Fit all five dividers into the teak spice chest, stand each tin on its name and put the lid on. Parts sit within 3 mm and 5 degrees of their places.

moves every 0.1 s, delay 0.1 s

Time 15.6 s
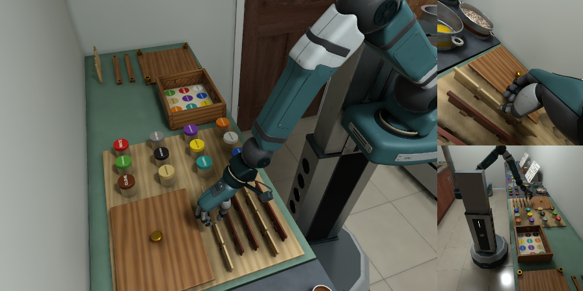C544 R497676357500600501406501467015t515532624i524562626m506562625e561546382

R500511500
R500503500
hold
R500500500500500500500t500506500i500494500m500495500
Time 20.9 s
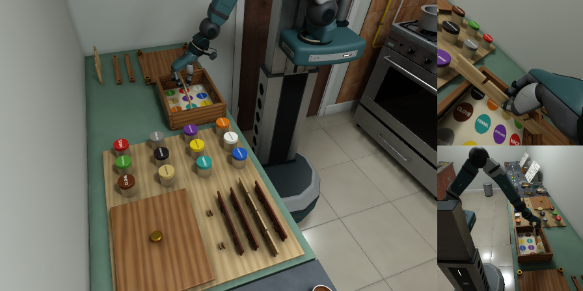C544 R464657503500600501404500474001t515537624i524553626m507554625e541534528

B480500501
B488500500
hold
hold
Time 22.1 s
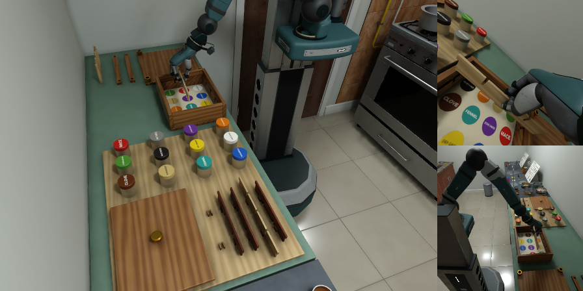C544 R461658509497600501404498473001t515537624i524553626m507554625e538535533

R493523498502497505500
R495521499501498503500
R498515500
R501508500
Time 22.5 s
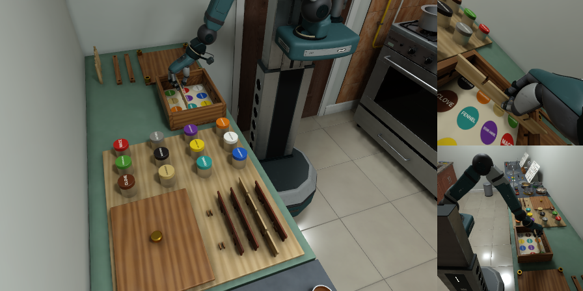C544 R458666509492600502405493469001t515537624i524553626m507554625e533540532

hold
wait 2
R500500500
R499502500
R499504500
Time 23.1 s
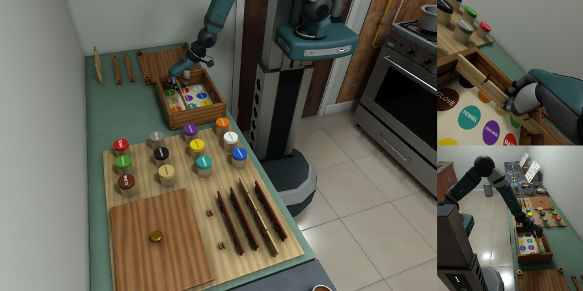C544 R458668509492600502405493469001t515537624i524553626m507554625e532542532

R500506500
R500509500
R500511500
R500512500
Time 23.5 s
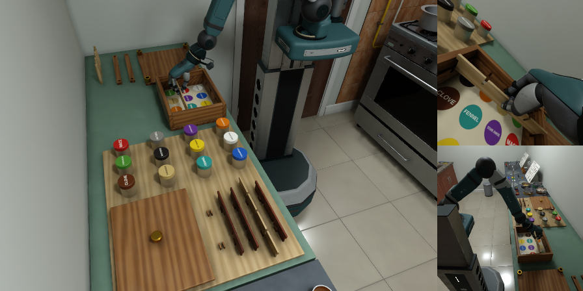C544 R458672509492600502405493469001t515537624i524553626m507554625e530544531

R500512500
R500509500
R500506500
R501503500
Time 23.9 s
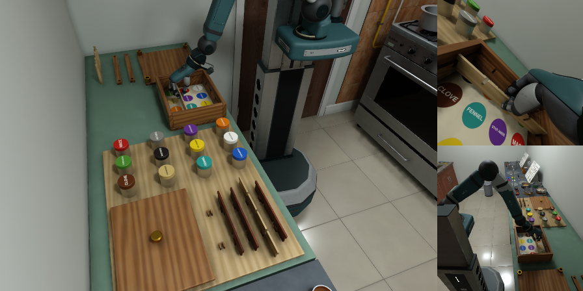C544 R458676509492600502405493469001t515537624i524553626m507554625e528547530

R502501501t501505499i499497499m500499500
R502501501
hold
R502502501
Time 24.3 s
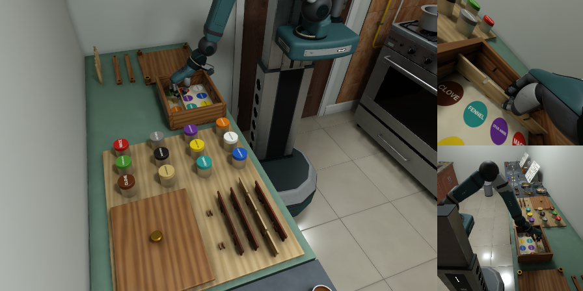C544 R459676509492600502405493469001t515538624i524554626m507555626e528547530

R503502501
R503502501
R501501500
hold
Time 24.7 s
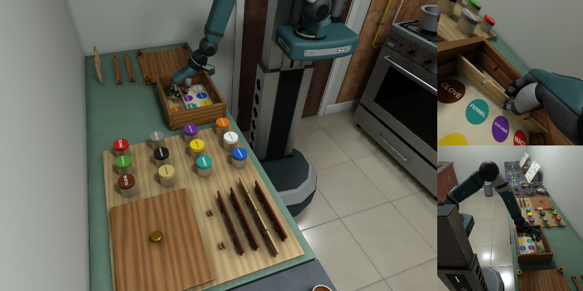C544 R460677509492600502405493469001t516538624i524554626m507555626e527548530

R500500500
hold
hold
R500503500
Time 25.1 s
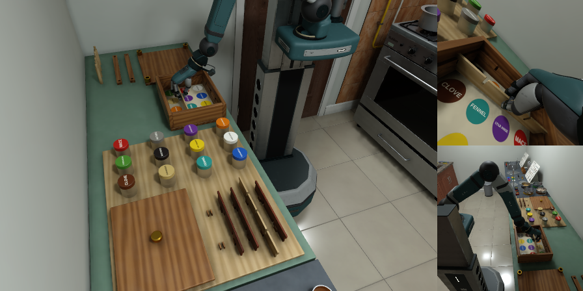C544 R460677509492600502405493469001t516538624i524554626m507555626e527548530

R500506500
R500507500
R500506500
R500503500
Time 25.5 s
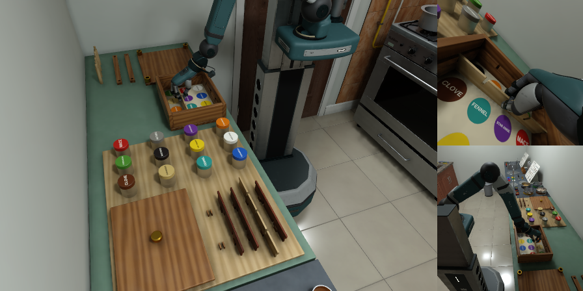C544 R460680509492600502405493469001t516538624i524554626m507555626e526550530

R500502500t501503499i499497499
Rt500501500i500499500m500499500
Rt500499500i500501500m500501500
Rt500497500i500503500m500504500
